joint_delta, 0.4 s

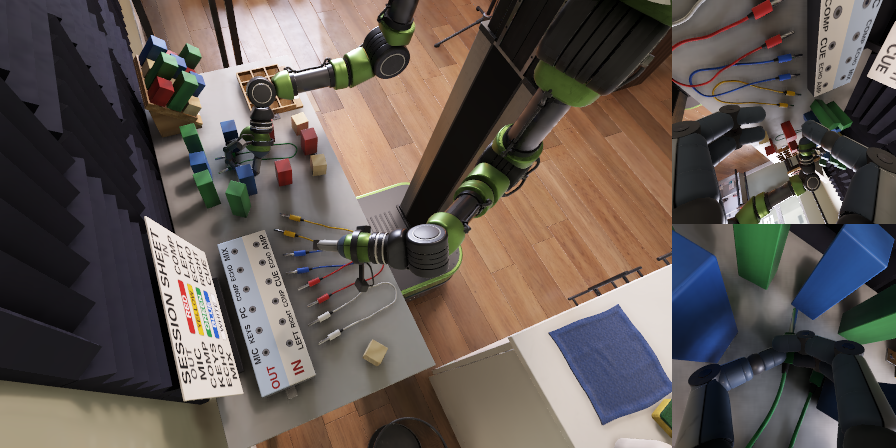R joints 4 0 87 39 -76 29, 580 -172 799, 70 8 -71, 45 -82 35, 0, tips 0 -7 125, 12 -2 126, -12 13 131. L joints 26 -17 126 57 -72 142, 435 214 957, 25 -46 -85, 88 -25 40, 36, tips 0 27 130, 12 -26 130, -12 -26 130. Torso joints 673. Base. Camera 611 503 1747, -23 -39 -89, -92 38 7

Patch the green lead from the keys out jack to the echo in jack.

R499491601485437551500t500504499i500500501m500486492 L500503495503501500501t500500500i500500500m500500500 B500500500
